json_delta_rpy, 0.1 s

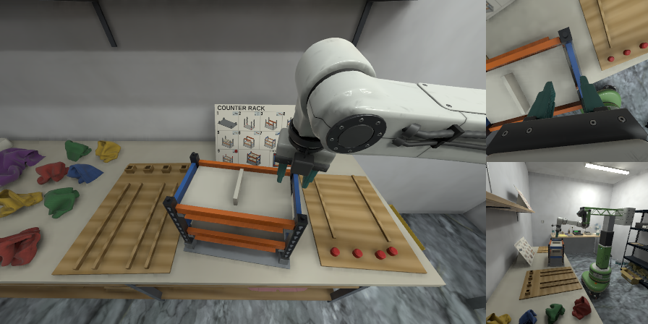R 781 81 302, 16 -4 -99, -29 -96 -1, 46. Base. Head 0 43. Camera 525 195 590, 73 0 -68, 0 -100 0

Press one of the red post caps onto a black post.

{"arm": {"position": {"x": -4.5, "y": -21.1, "z": -8.6}, "rotation": {"roll": 0.5, "pitch": 1.2, "yaw": -1.4}}}
